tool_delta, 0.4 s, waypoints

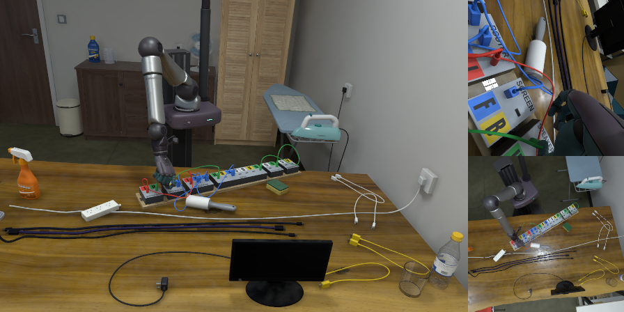R -256 810 1339, -33 94 -1, 75 25 -62, 25, tips 13 19 109, 17 74 108, 6 43 74, -10 40 66, -21 39 60. Base. Camera 1647, 3 43 90, 100 -7 0

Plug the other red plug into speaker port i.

R513505495501501501495t514501492i500500500m500500499r500500500l501500499 B500501501
